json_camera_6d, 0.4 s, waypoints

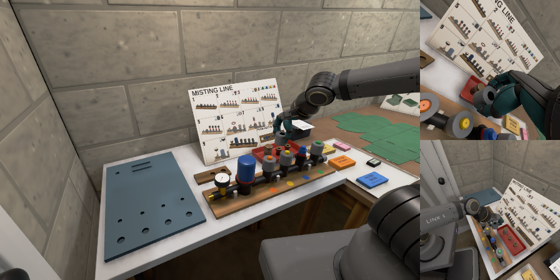R 241 -10 643, 3 87 50, -20 -49 85, 32, tips 13 17 104, 21 62 105, 6 61 105. Camera 1283, -3 -87 -50
{"arm": {"position": [0.241, -0.010, 0.643], "rotation": [-0.980, 0.120, -0.159, -0.198, -0.486, 0.851], "gripper": 0.032, "thumb": [0.013, 0.017, 0.104], "index": [0.021, 0.062, 0.105], "middle": [0.006, 0.061, 0.105]}}

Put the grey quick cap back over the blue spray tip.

{"arm": {"position": [0.309, -0.012, 0.620], "rotation": [-0.980, 0.122, -0.158, -0.198, -0.483, 0.853], "gripper": 0.017, "thumb": [0.014, 0.033, 0.100], "index": [0.019, 0.053, 0.103], "middle": [0.006, 0.054, 0.103]}}
